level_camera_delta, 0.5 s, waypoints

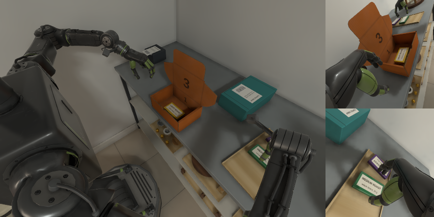R 350 535 234, -1 100 1, 85 0 53, 71, tips 15 4 125, 24 90 126, 6 90 126, -10 40 66, -22 39 59. L -124 453 615, 19 97 -17, -97 21 14, 57, tips 15 -11 125, 24 -83 126, 6 -83 125, -10 -40 66, -22 -40 59. Base. Camera 1428, -5 75 65, 100 7 0

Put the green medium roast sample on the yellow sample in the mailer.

R498553498501502500501t500500500i500501500m500501500l501500500 L500500500500500500501t500500500i500499500m500500500r499500500l501500500 B500500500
